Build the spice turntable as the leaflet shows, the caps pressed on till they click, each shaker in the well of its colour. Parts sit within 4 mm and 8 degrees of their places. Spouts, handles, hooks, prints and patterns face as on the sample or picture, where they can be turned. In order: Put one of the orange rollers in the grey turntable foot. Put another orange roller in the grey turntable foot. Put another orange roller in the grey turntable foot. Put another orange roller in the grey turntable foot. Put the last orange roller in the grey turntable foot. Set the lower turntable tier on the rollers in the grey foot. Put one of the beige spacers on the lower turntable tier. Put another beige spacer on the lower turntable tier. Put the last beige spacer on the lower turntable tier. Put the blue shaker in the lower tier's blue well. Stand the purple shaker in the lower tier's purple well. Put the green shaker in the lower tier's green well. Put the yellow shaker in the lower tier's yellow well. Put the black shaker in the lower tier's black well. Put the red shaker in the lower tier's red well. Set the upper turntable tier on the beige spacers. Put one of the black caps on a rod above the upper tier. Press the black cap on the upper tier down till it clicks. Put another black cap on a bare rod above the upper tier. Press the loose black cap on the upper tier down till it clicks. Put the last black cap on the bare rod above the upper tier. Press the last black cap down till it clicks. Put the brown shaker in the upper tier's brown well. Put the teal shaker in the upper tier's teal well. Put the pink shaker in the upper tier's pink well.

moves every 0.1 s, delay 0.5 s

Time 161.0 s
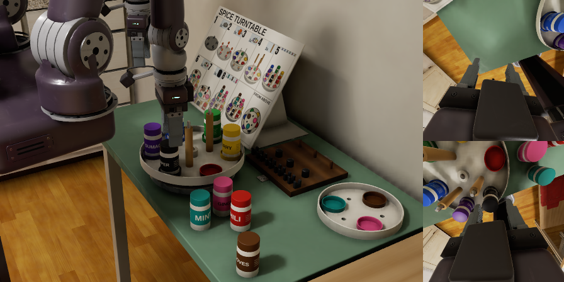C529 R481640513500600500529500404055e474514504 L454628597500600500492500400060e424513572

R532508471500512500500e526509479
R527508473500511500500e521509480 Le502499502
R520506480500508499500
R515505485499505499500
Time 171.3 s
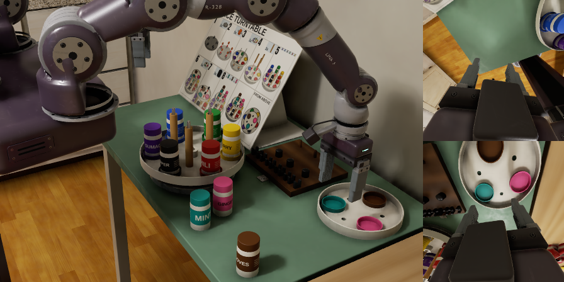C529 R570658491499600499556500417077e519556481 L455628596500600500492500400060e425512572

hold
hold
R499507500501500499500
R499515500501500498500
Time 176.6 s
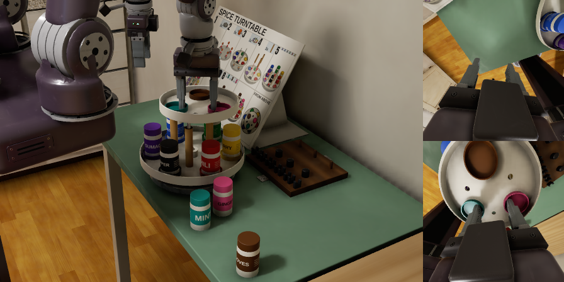C529 R492628527501600499600499494059e470510500 L454628596500600500492500400060e425512572

hold
hold
hold
hold
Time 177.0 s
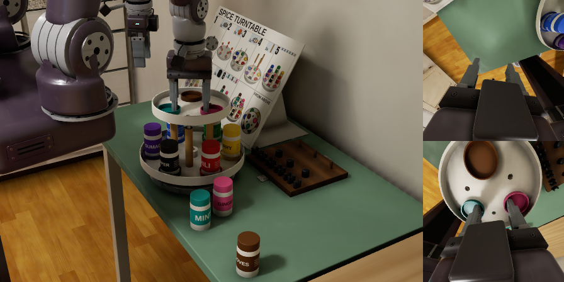C529 R489630529500600500600500497059e470512502 L454629597500600500492500400060e425512572

R500499499
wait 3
R499502499503500499500
R500506499505500499500
R500508498
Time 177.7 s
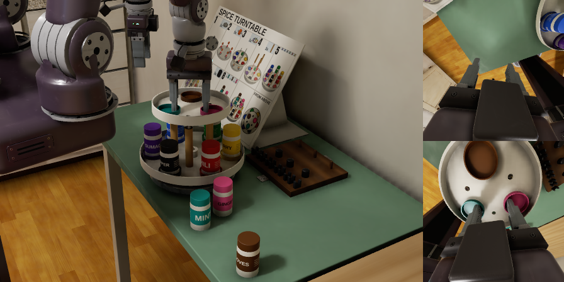C529 R489631529500600500600500497059e470512502 L454628596500600500492500400060e425512572

R499508498
R499507499
R500505500
R500503500
R499501499
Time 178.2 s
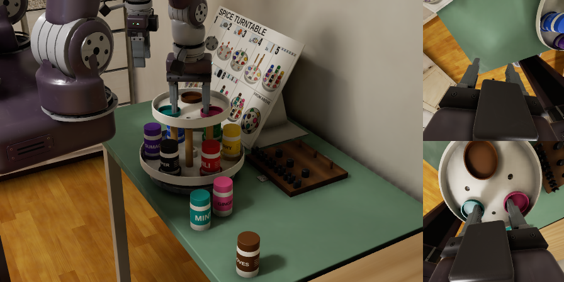C529 R489632529501600504600499497059e471512502 L454628596500600500492500400060e425512572

hold
hold
hold
R500499499500500500518
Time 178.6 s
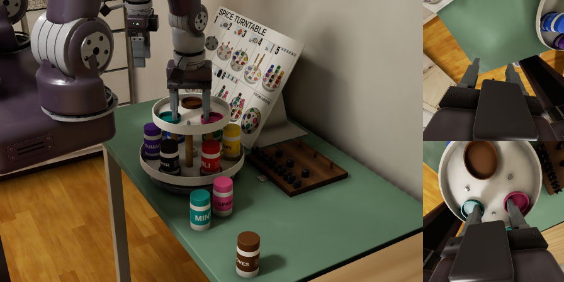C529 R489636529501600504600499497059e472515504 L454628597500600500492500400060e425512572

hold
hold
hold
R499495500
R499487500
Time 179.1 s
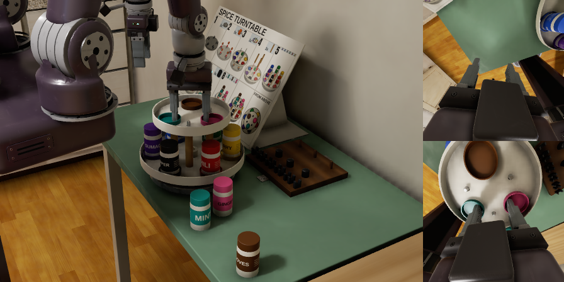C529 R489636529501600504600499497059e472515504 L454628596500600500492500400060e425512572

R500483499500500500460
R502484500500500500460
R510487503500502500466
R523489508500504500500
